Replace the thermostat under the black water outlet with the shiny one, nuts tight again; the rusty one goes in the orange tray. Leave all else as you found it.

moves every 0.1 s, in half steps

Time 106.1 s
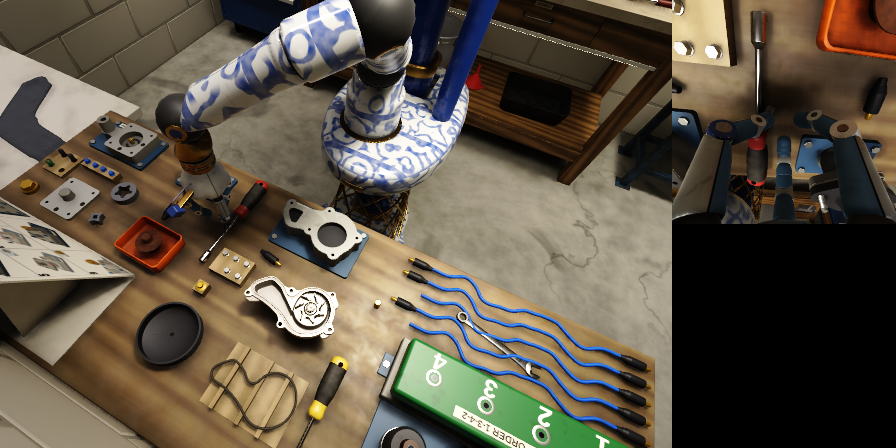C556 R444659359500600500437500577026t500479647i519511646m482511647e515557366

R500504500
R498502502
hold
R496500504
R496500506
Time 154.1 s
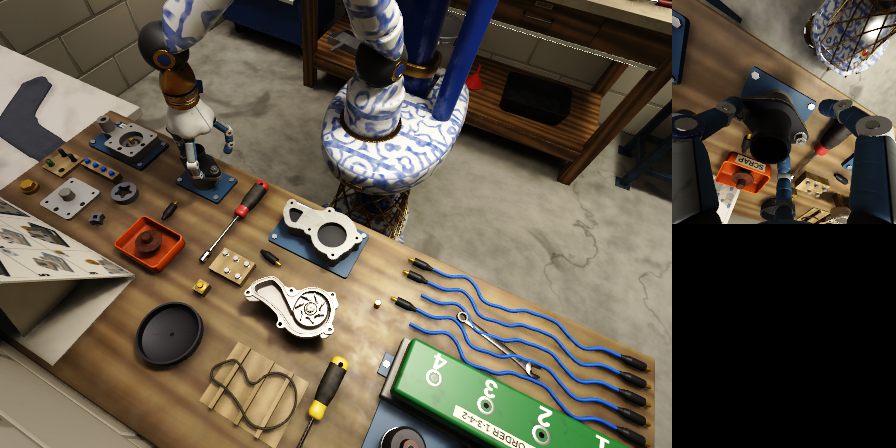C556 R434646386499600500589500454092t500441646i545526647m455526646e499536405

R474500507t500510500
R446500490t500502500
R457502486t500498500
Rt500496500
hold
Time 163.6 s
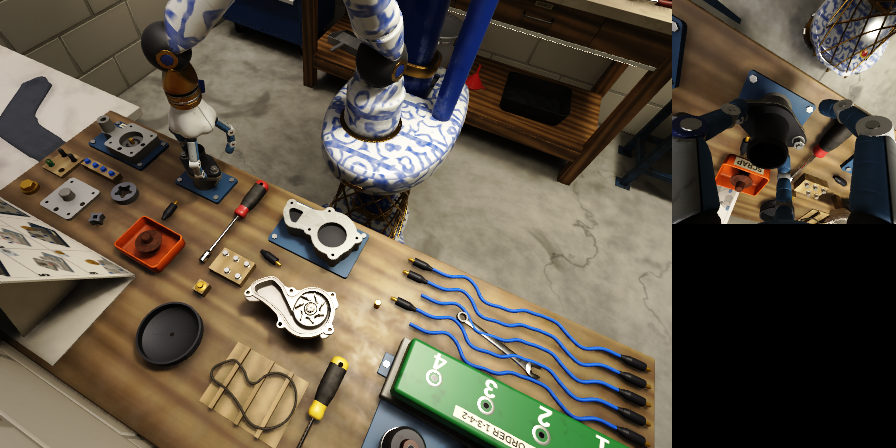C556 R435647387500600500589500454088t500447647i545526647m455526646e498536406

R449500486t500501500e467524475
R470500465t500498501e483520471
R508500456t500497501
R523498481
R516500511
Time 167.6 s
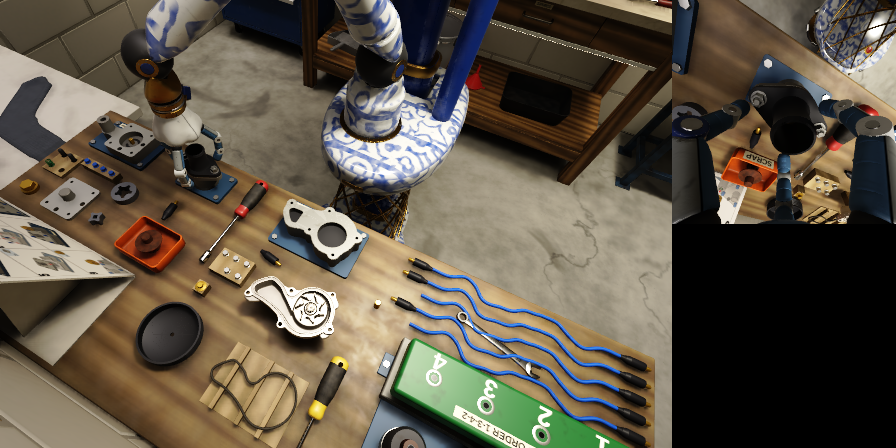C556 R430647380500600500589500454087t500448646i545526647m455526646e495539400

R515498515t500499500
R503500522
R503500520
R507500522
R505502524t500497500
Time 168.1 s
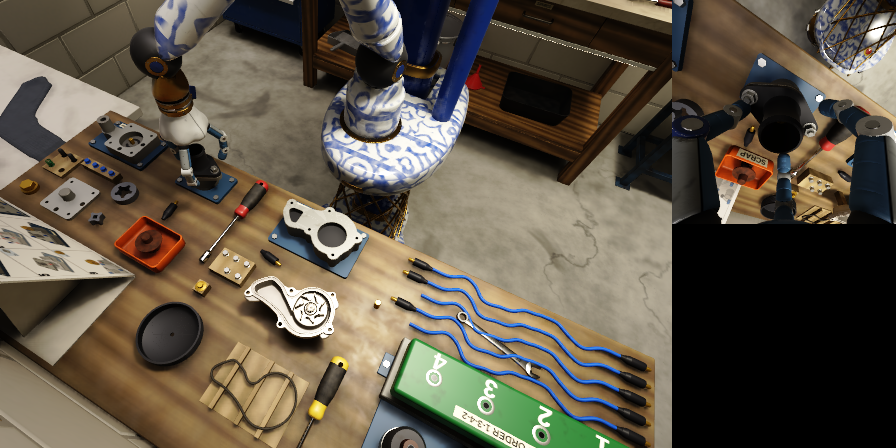C556 R432646382499600499590501457086t500450646i545526647m455526646e497537402

R489502530t500496500
R475504531t500495501
R470508507
R477502485t500500501
R491500488t500502500
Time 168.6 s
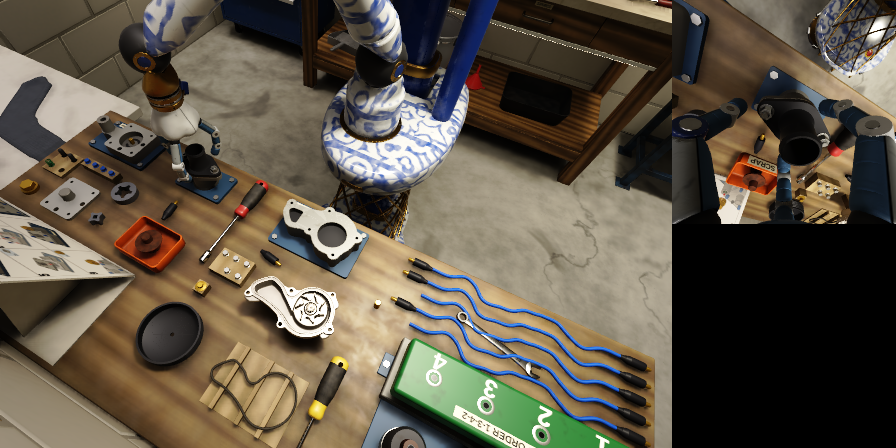C556 R427647385500600500589500455089t500446647i545526647m455526646e493540402

hold
hold
hold
R519498481
R537498468
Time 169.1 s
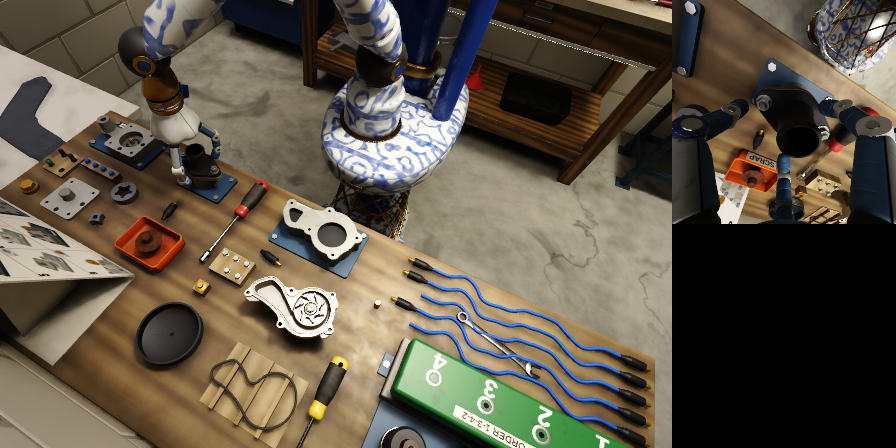C556 R429647381500600500589500454088t500447647i545526647m455526646e494540401

R533500485
R515500515
R503500522
R503500520
R507500522
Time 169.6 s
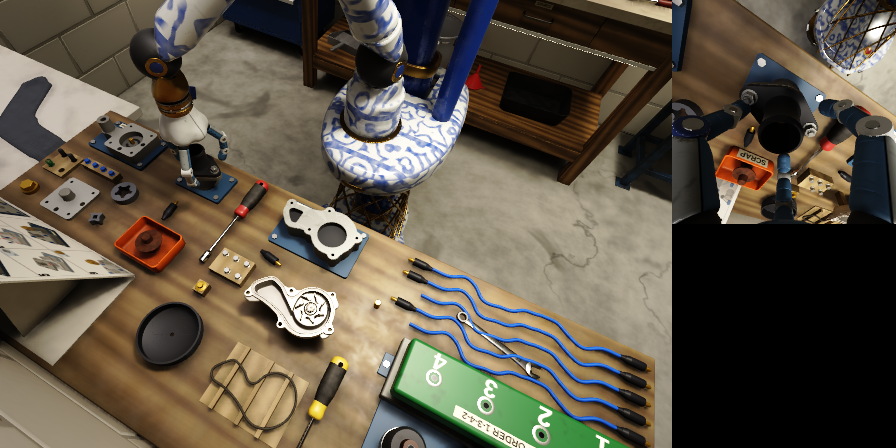C556 R432647381499600499590501457087t500449647i545526647m455526646e497538402

R505500524500504498500t500498500
R489500530t500497500
R473500533
R471500521t500494500
R478498491t500498500
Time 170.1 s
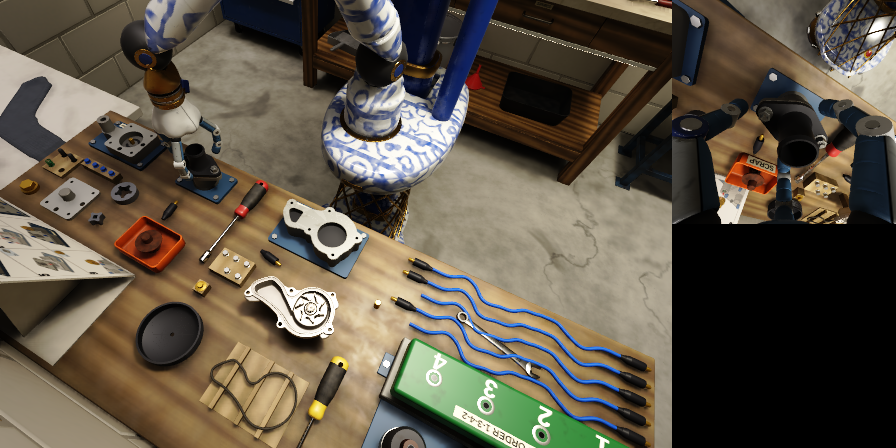C556 R427647386500600499589499455089t500446647i545526647m455526646e493539403

R491500484t500501500
R496500494
R500500500
hold
hold
hold
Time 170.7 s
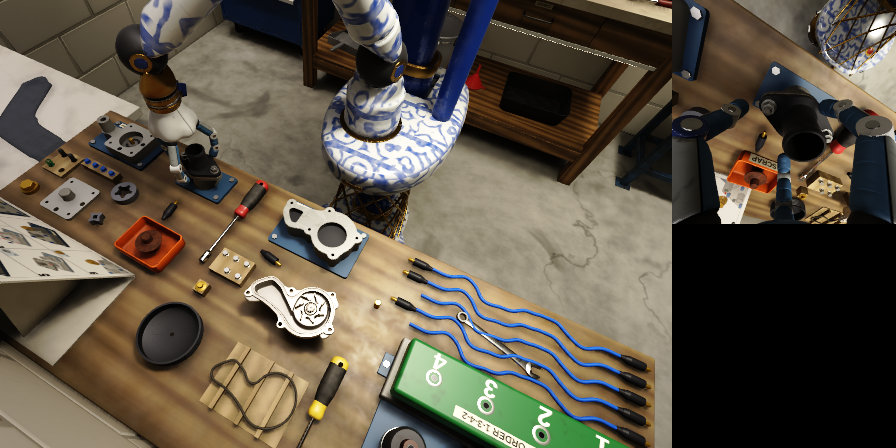C556 R426647384500600500589500454088t500447647i545526647m455526646e492540402

R500482500t500505500i496497500m505497500
R500462500
R500432502t500505500i496497500
R502412506t500501500i498499500e533478517
R511404521t500509499i488494499m512494499
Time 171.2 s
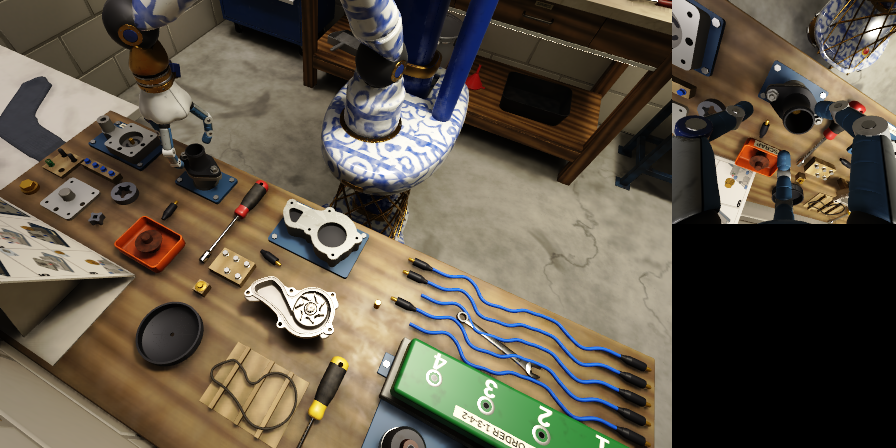C556 R426633384500600499589500454078t500453647i541523647m460523646e498536405

R520412537t500502500i498499500m502499500
R524438549t500509499i490494499m510494499
R524468551t500498500i504502500m496502500
R517488531m496502500
Rm494504501
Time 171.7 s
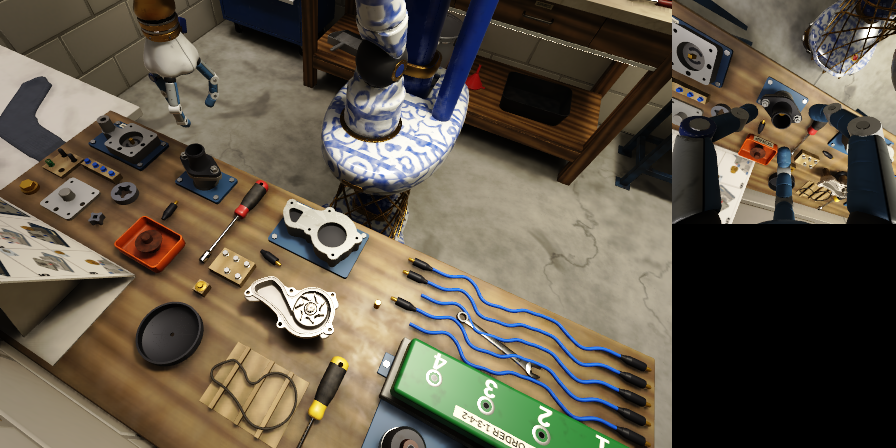C556 R432619395500600499589500454068t500457646i536521646m464521646e507530414

Rm497502501
hold
R500500500
hold
hold
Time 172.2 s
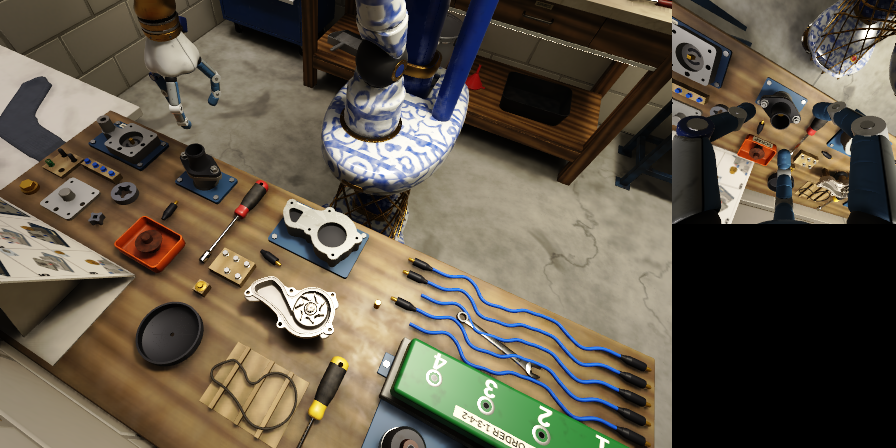C556 R432619395500600500589500455073t500456646i539522646m461523647e507531414

hold
hold
hold
hold
hold
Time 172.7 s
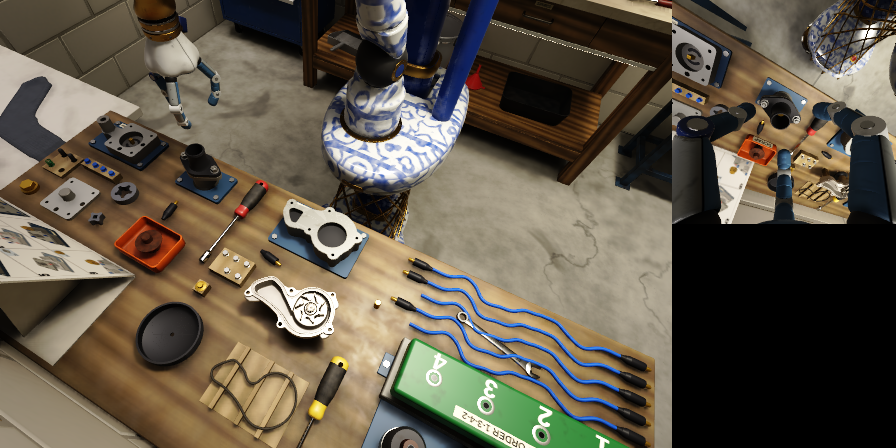C556 R432619395500600500589500455073t500456646i539522646m461523647e507531414

done
